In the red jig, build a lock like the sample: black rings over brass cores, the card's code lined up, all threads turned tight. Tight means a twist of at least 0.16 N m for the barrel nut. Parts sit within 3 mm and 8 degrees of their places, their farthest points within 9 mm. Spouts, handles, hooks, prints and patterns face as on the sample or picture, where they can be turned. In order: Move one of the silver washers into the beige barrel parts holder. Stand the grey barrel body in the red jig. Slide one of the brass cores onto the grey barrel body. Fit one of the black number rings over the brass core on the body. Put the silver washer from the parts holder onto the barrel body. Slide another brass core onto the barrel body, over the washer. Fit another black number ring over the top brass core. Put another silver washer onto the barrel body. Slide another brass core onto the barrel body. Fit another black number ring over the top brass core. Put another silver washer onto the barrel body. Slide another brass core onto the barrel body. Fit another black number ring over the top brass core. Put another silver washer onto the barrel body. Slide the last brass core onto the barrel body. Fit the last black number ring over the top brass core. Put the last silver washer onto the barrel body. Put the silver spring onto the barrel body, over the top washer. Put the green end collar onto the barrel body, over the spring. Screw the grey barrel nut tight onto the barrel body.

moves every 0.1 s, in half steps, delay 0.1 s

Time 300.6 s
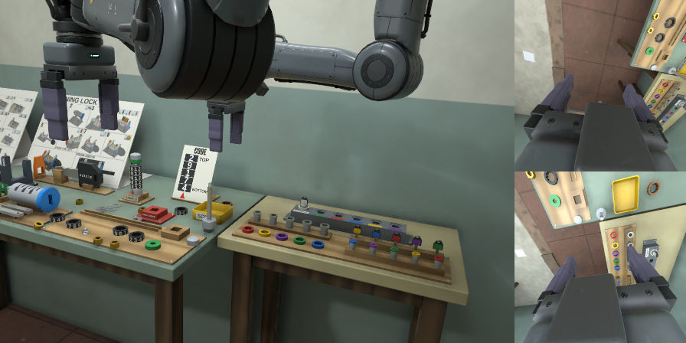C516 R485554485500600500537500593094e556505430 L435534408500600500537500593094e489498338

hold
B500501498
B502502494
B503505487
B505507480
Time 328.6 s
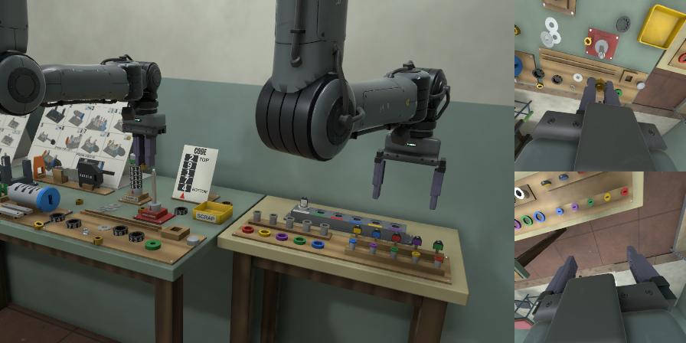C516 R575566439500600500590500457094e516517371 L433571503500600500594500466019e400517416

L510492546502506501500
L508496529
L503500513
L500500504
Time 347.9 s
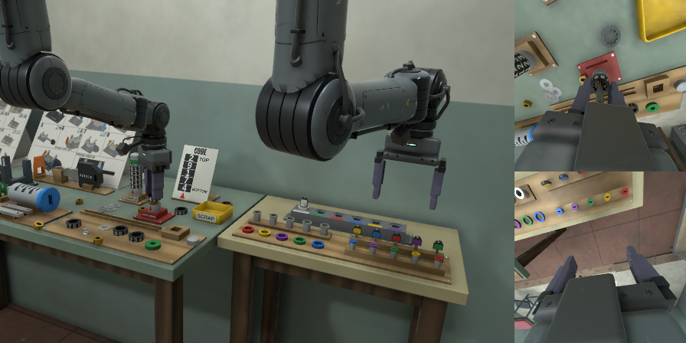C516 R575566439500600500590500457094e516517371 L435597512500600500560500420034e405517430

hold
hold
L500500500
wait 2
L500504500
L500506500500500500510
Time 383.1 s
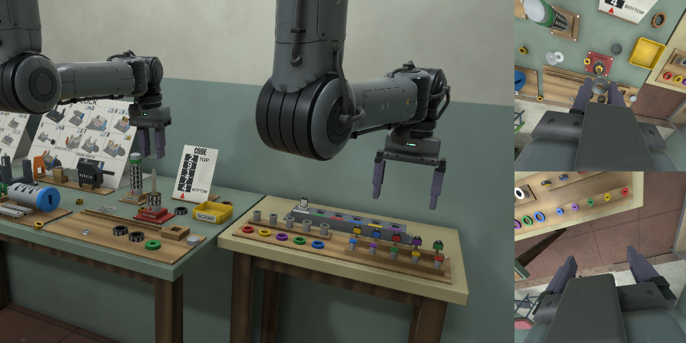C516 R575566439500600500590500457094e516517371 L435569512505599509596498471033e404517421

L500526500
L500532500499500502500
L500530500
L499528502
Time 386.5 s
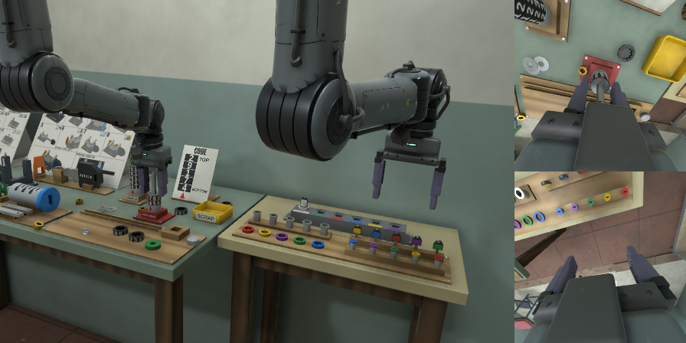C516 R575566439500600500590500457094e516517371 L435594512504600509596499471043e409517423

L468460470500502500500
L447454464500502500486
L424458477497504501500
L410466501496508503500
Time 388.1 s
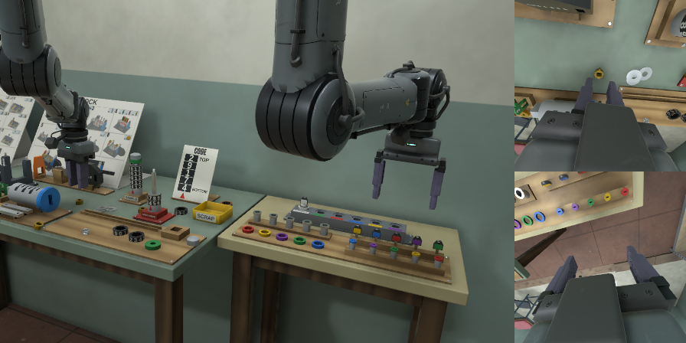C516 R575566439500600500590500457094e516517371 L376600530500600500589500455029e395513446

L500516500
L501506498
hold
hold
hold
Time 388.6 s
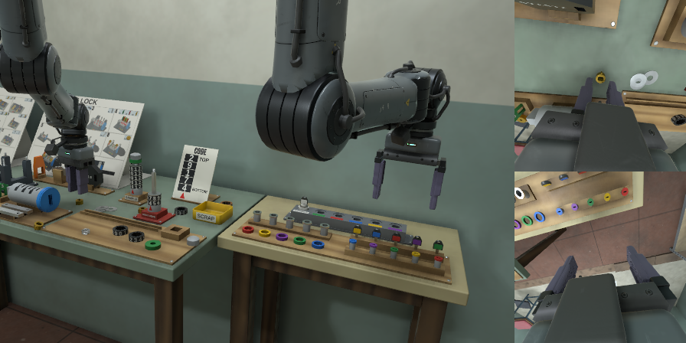C516 R575566439500600500590500457094e516517371 L376603530500600500589500455029e394512449

L500510500500498500500
L502522501500496500500
L502530501500494500500
L501532503
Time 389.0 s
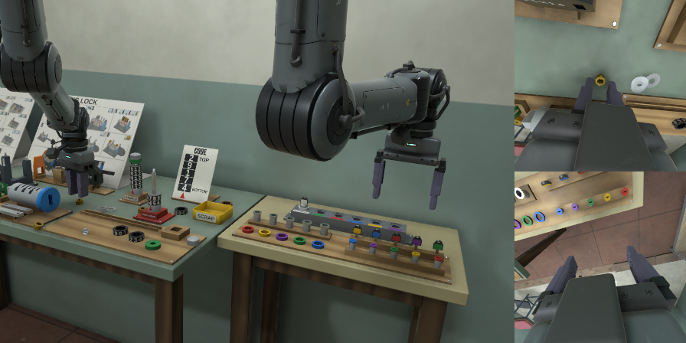C516 R575566439500600500590500457094e516517371 L376606530500600500590500457029e394512450

L499526502
L500518500
hold
hold
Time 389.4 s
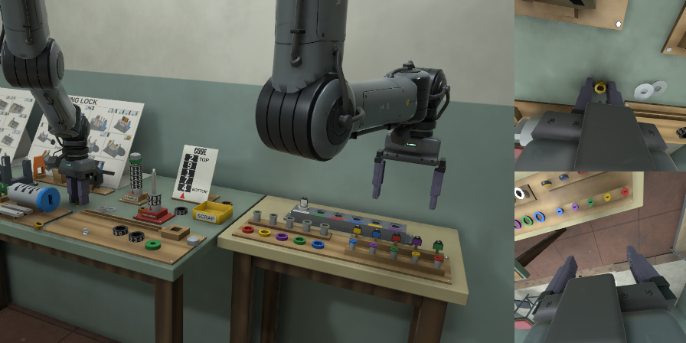C516 R575566439500600500590500457094e516517371 L376611530500600500591500458029e393510454

L500500500500498500471
hold
hold
hold
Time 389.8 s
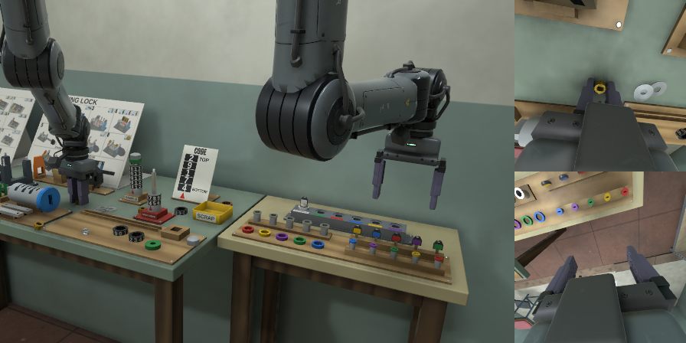C516 R575566439500600500590500457094e516517371 L376611530500600500591500459020e393510454

hold
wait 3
L500486500
L503466499
L516444495
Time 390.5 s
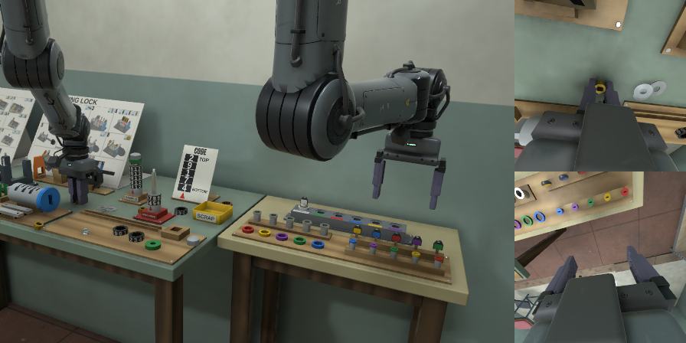C516 R575566439500600500590500457094e516517371 L376610530500600500591500459019e393511453

L532428490
L550426485
L562432480500498500500
L572438478500496500500
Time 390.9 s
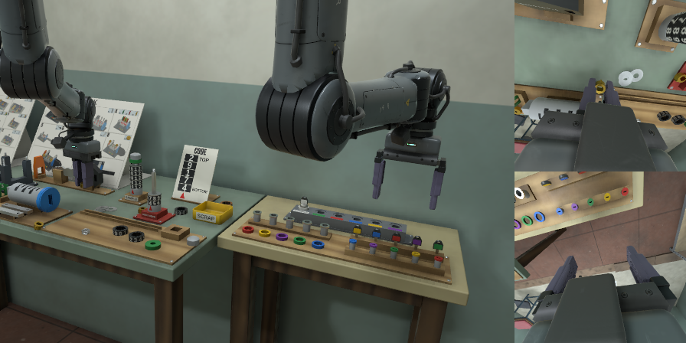C516 R575566439500600500590500457094e516517371 L383595528500600500591500459019e398514442

L577446477
L582450477498498499500
L583454475498496499500
L585460474
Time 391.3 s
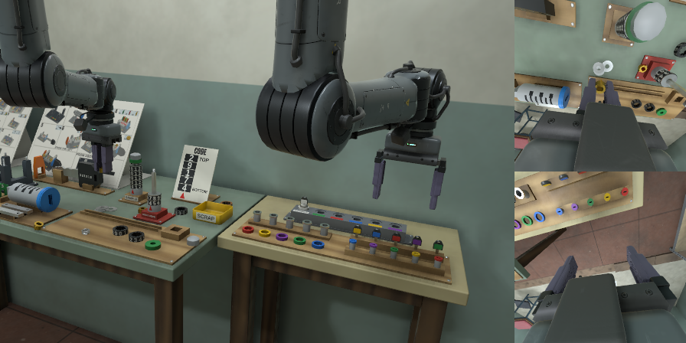C516 R575566439500600500590500457094e516517371 L400583523500600500592501461019e403516433

L586464472501498498500
L586468472501498498500
L585474474498498499500
L576480478498498499500
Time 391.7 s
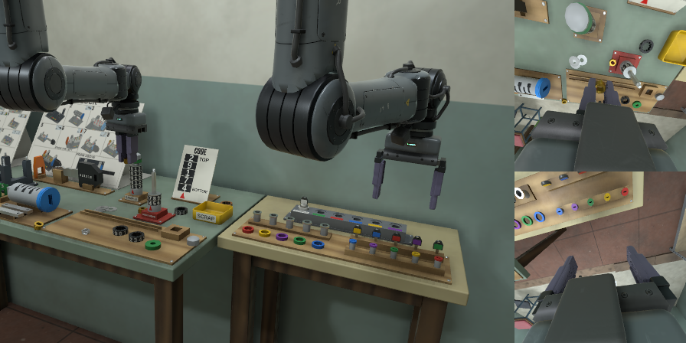C516 R575566439500600500590500457094e516517371 L419574517500600501593500463019e404517427

L565486482500498500500
L546494485
L527498491
L513498496
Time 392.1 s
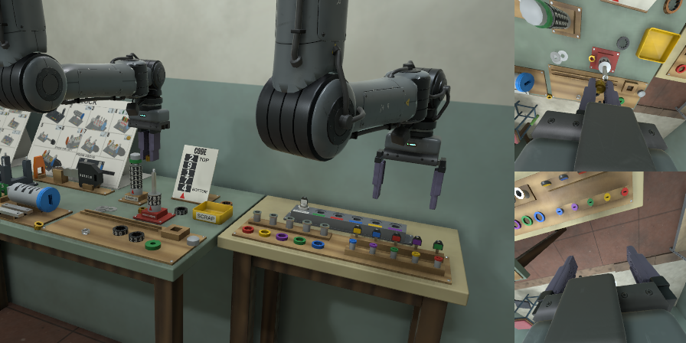C516 R575566439500600500590500457094e516517371 L433571513500600500593500464019e404517427

hold
hold
hold
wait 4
L502500501
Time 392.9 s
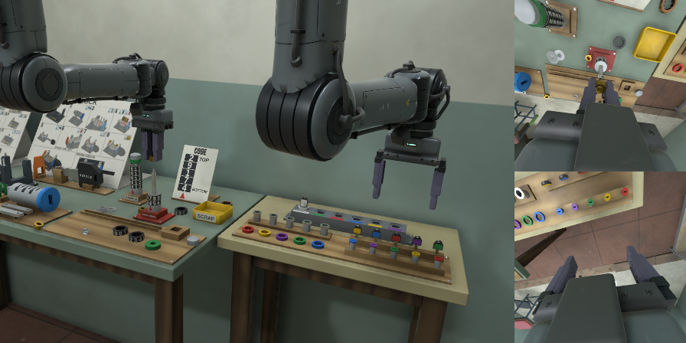C516 R575566439500600500590500457094e516517371 L435571512500600500593500464019e405517426

hold
hold
hold
L500512500
L502522501
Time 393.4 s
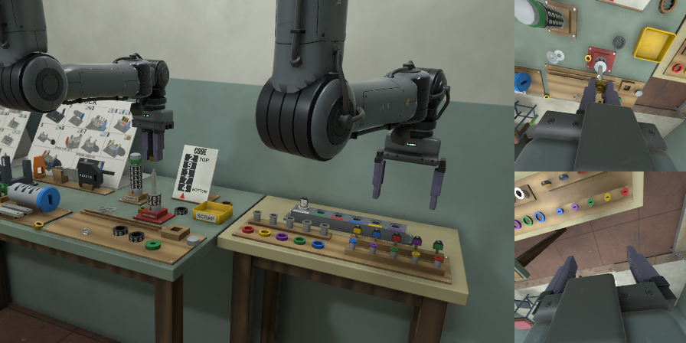C516 R575566439500600500590500457094e516517371 L435571512500600500593500464019e405517427

L503524499
L500524500
L500520500
L500514500
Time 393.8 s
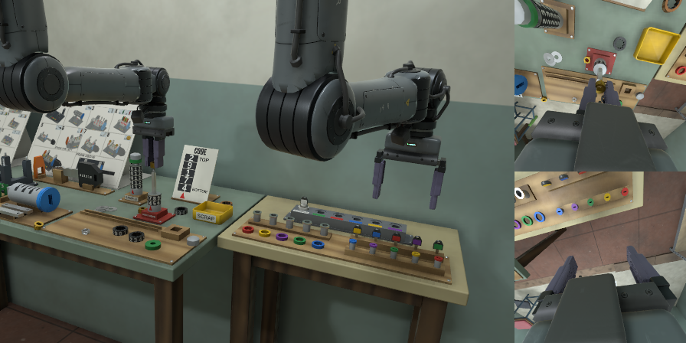C516 R575566439500600500590500457094e516517371 L435576512500600500593500464019e405517427

L500508500
L500506500
L500506500
L500504500
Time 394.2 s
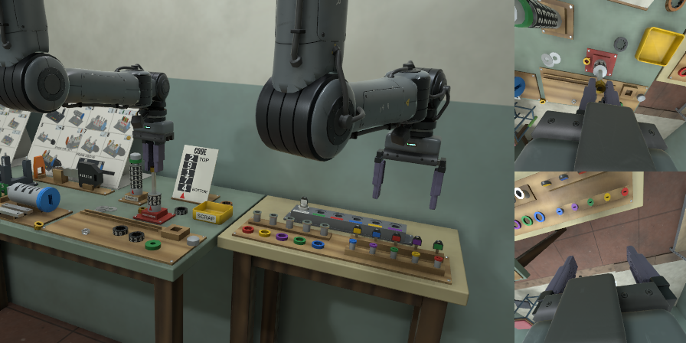C516 R575566439500600500590500457094e516517371 L435578512500600500593500464019e405517427

L500504500
L500504500
hold
hold
L500496500
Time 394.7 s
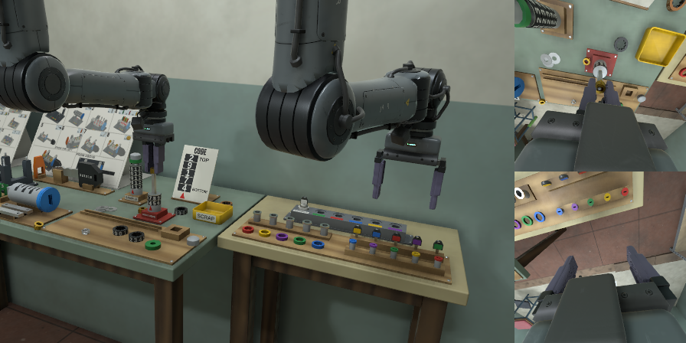C516 R575566439500600500590500457094e516517371 L435579512500600500593500464019e405517427

L500492500
L500496500
L500504500
L500508500
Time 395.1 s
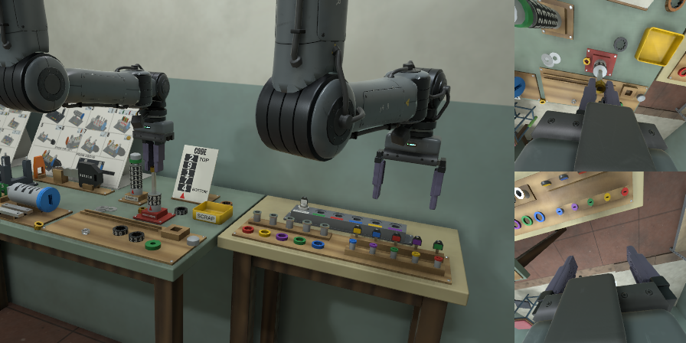C516 R575566439500600500590500457094e516517371 L436578512500600500593500464019e405517427

L500506500
hold
hold
L500496500
L500490500
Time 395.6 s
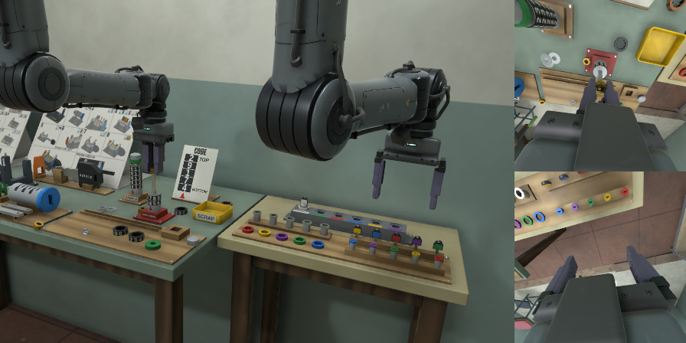C516 R575566439500600500590500457094e516517371 L435579512500600500593500464019e405517427

L500496500
L500506500
L500508500
L502506501
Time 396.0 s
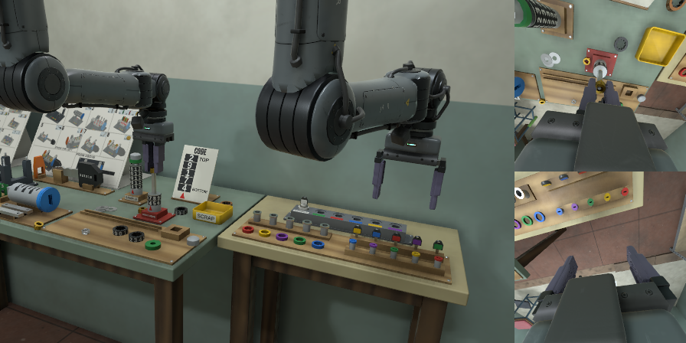C516 R575566439500600500590500457094e516517371 L435579512500600500593500464019e405517427

hold
hold
hold
L500492500
L500482500
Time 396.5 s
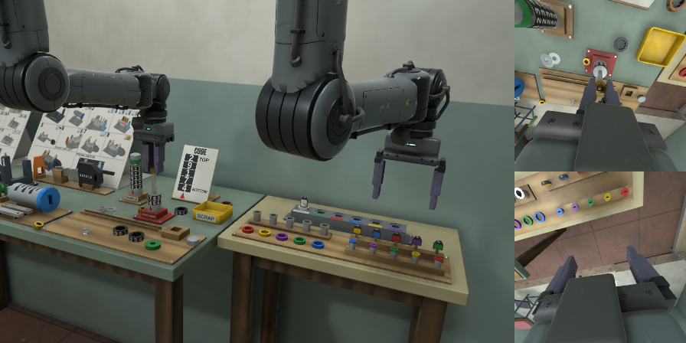C516 R575566439500600500590500457094e516517371 L436579512500600500593500464019e405517427

L500478500
L500482500
L500488500
hold
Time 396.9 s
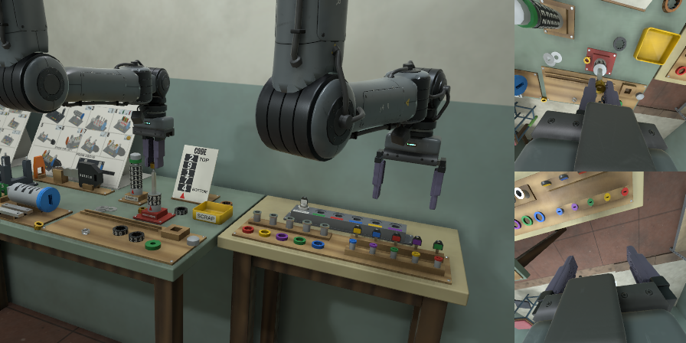C516 R575566439500600500590500457094e516517371 L436575512500600500593500464019e405517427

hold
hold
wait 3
L498508499
L498514499
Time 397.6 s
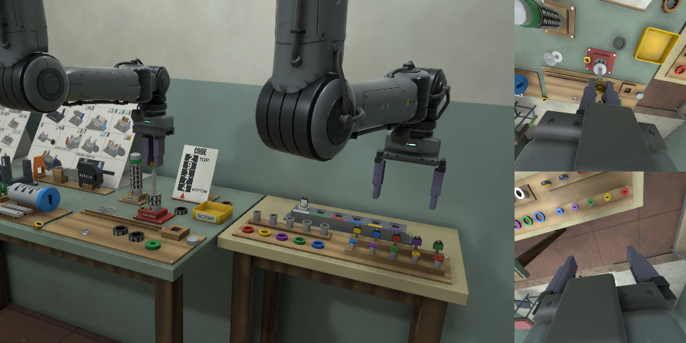C516 R575566439500600500590500457094e516517371 L436575512500600500593500464019e405517427

L498514499
L500512500
L501510503
L500506500
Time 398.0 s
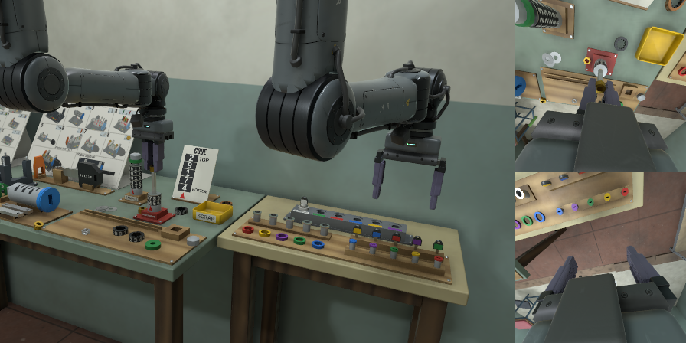C516 R575566439500600500590500457094e516517371 L435578512500600500593500464019e405517427

L500504500
L500506500
L500504500
L500504500
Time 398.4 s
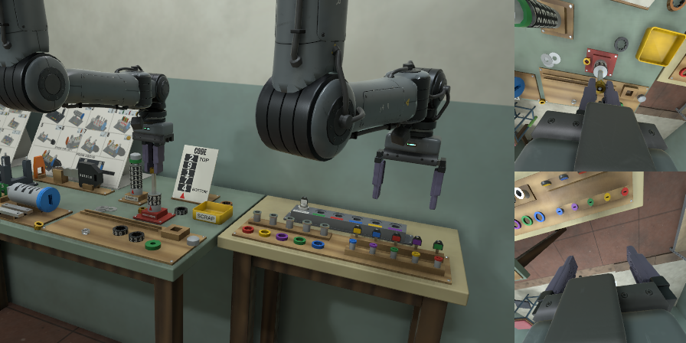C516 R575566439500600500590500457094e516517371 L435579512500600500593500464019e405517427

hold
hold
hold
L500516500
L500536500
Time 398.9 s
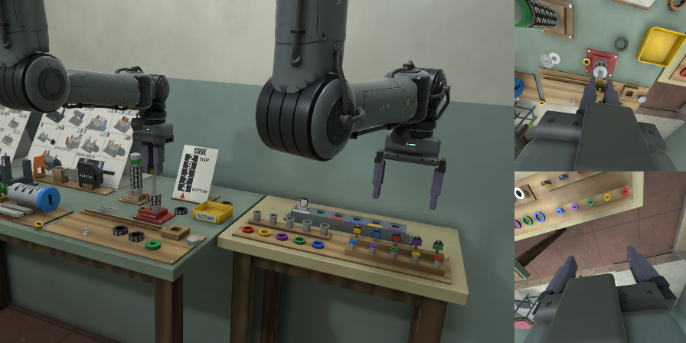C516 R575566439500600500590500457094e516517371 L435580512500600500593500464019e405517427

L500550500
L500554500
L500544500
L500530500500500500510
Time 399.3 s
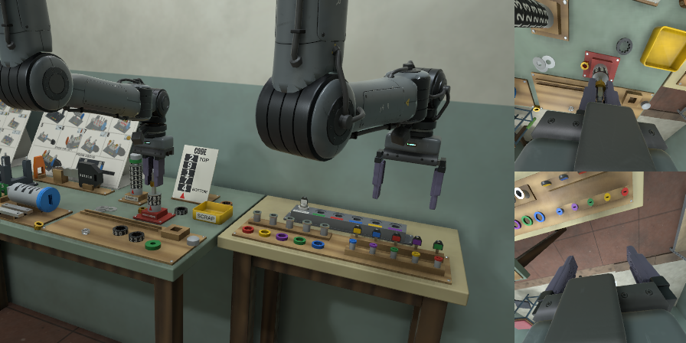C516 R575566439500600500590500457094e516517371 L435590512500600500593500464019e407517428

L500514500500500500509
L500504500
hold
hold
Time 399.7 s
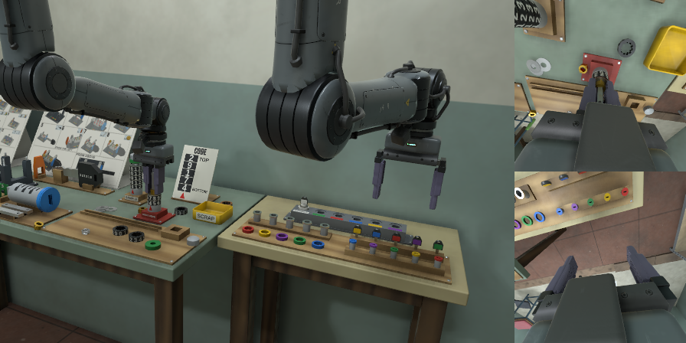C516 R575566439500600500590500457094e516517371 L435594512500600500593500464019e407517429

hold
hold
hold
L500482500500498500517
L500460500
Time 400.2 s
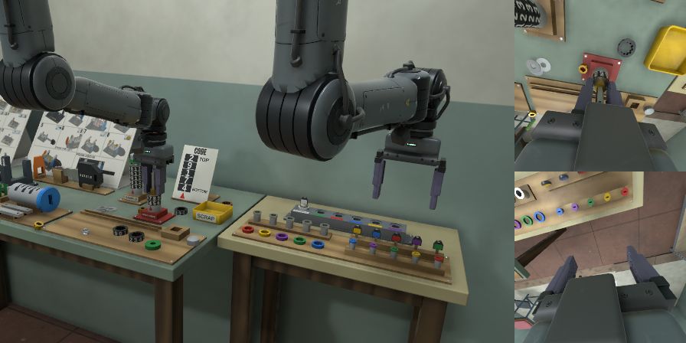C516 R575566439500600500590500457094e516517371 L435593512500600500593500464028e407517429

L500436500500492500500
L498420499500486500500
L495428488500482500500
L488450471500478500500
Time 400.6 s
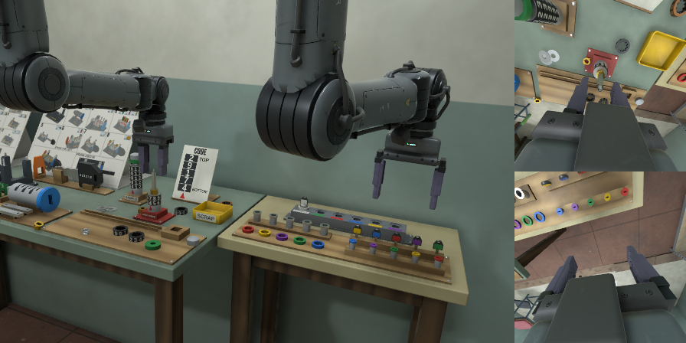C516 R575566439500600500590500457094e516517371 L435578512500600501596500471045e405517427

L475480444498472499500
L464506421498468499500
L461530413500466500500
L464548416500466500500
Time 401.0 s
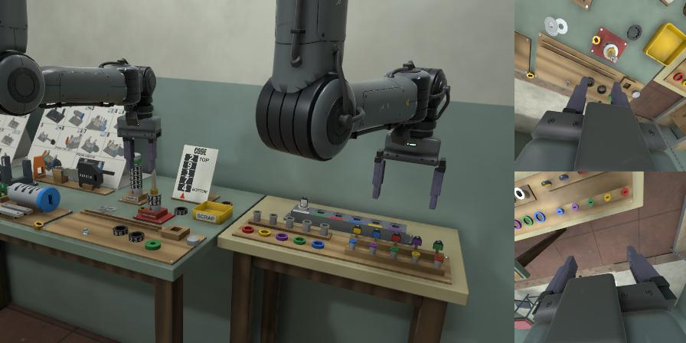C516 R575566439500600500590500457094e516517371 L429576498501600500600499493045e400517415

L470566431500466500500
L475578444499466502500
L483578462499474502500
L490570479500484500500
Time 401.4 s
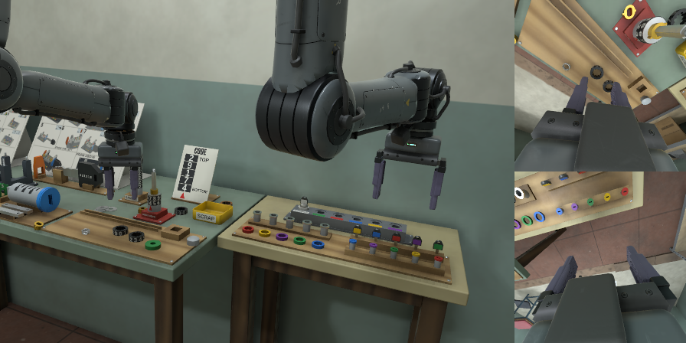C516 R575566439500600500590500457094e516517371 L423591484500600500598500519045e400514400

L497552492
L499534497500498500500e522500505
L498516499
L500504500
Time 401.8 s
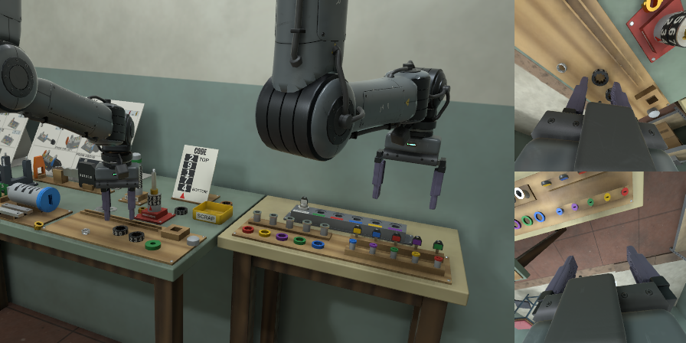C516 R575566439500600500590500457094e516517371 L422601482500600500597500524045e406514399

L499500502
hold
hold
hold
L500510500
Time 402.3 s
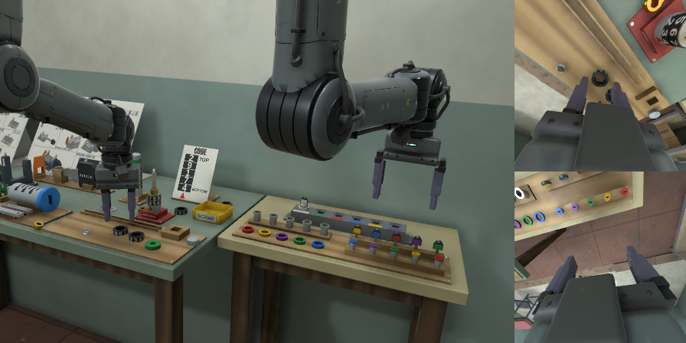C516 R575566439500600500590500457094e516517371 L422601482500600500597500524045e407514399

L500522500
L500530500
L500532500
L500526500
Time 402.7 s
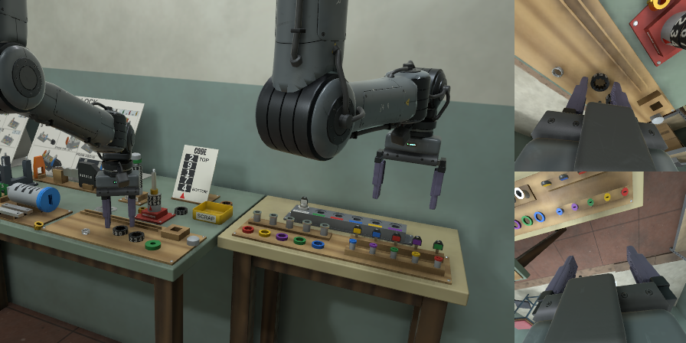C516 R575566439500600500590500457094e516517371 L422607482500600500597500524045e408514401

L500518500
hold
L500502500
L500500500500500500460
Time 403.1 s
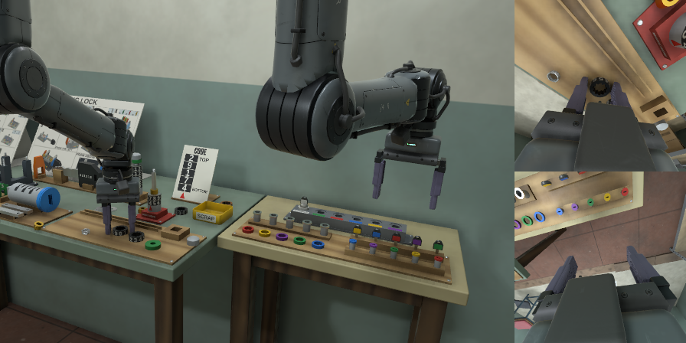C516 R575566439500600500590500457094e516517371 L422610482500600500597500524045e409514402

L500500500500500500460
L500500500500500500460
hold
hold
L500500500500500500490
L500500500500500500490
L500500500500500500490
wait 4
L500482500
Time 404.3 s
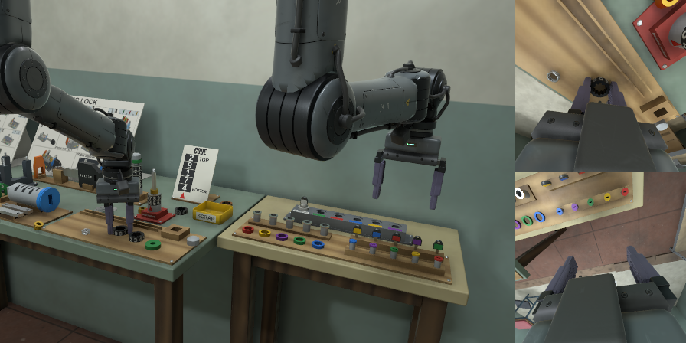C516 R575566439500600500590500457094e516517371 L422610482500600500597500524035e409515403

L500460500500504500500
L502436505500524500500
L504418513500548500500
L510416525500566500500
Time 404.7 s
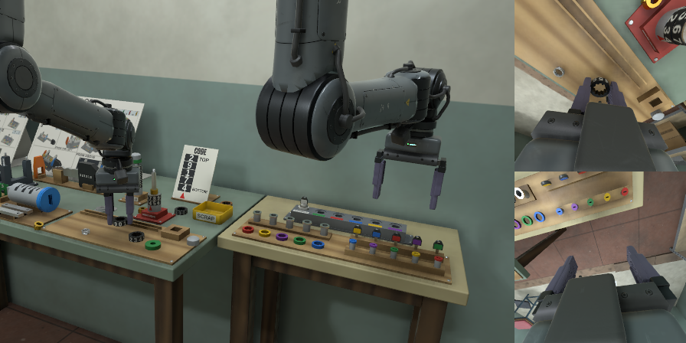C516 R575566439500600500590500457094e516517371 L422601483500600500599500516035e405514400

L516424535500578500500
L523432548500582500500
L525438556500580500500
L528448564500580500500
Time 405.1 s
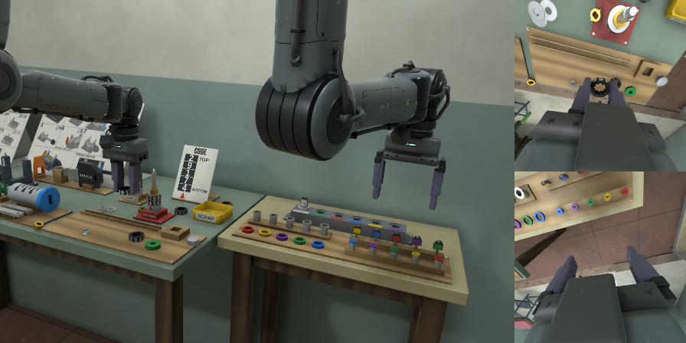C516 R575566439500600500590500457094e516517371 L425584490500600501592500461035e398515404

L532458566500578500500
L532470566500562500500
L529480562500544500500
L521492547500526500500
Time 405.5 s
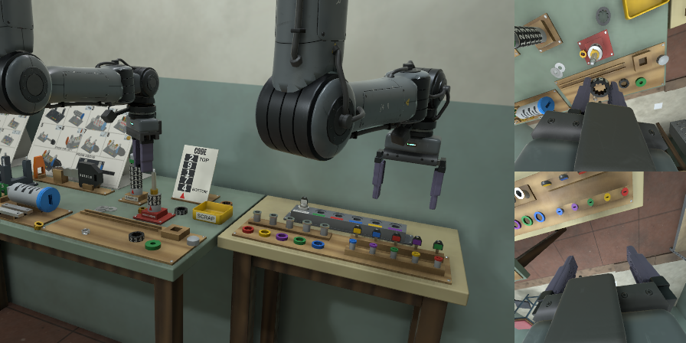C516 R575566439500600500590500457094e516517371 L432575504500600501556500417035e404517418

L513502531
L506506514500502500500
hold
hold
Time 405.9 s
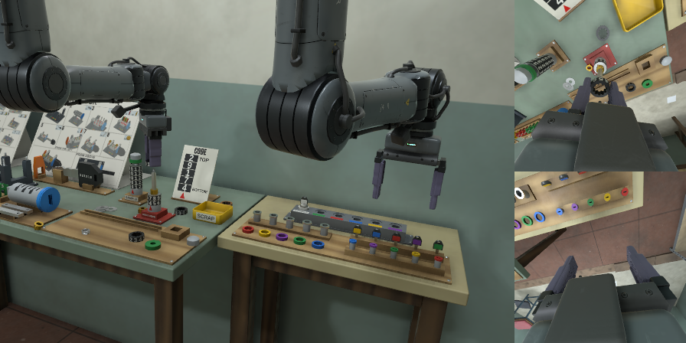C516 R575566439500600500590500457094e516517371 L435574512500600500546500411035e406517426

L500500500
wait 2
L500512500
L502528501
L500538500
